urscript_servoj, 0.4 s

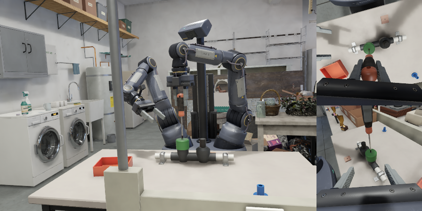R joints -6 -11 -27 123 40 62 73, 353 -195 188, 37 76 -53, 90 -44 0, 77. L joints -39 38 13 59 -21 99 31, 421 -68 262, 0 0 -100, 33 94 0, 32. Torso joints 413. Base. Camera 1521 81 373, -97 -22 -10, -22 97 -5
servoj([-0.1013, -0.1901, -0.4648, 2.1469, 0.6901, 1.0791, 1.2749]) # right
rq_move(77) # right
servoj([-0.6815, 0.6664, 0.2285, 1.0353, -0.3663, 1.7247, 0.5391]) # left
rq_move(181) # left
set_torso([0.413])
set_base([0.000, 0.000, 0.0000])

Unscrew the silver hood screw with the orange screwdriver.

servoj([-0.1014, -0.1902, -0.4645, 2.1461, 0.6898, 1.0797, 1.2761]) # right
servoj([-0.7867, 0.6601, 0.0292, 1.0416, -0.2552, 1.6877, 1.4281]) # left
rq_move(200) # left
set_base([0.000, 0.000, -0.0005])
